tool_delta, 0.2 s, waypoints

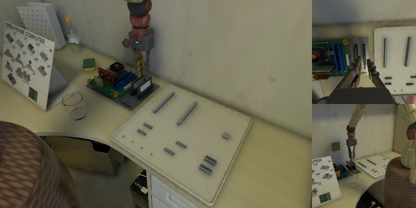R -57 472 713, 0 100 0, 81 0 -59, 19. Base. Camera 1379, 0 68 73, 100 0 0

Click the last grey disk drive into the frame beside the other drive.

R486472462500500500537 B500500500
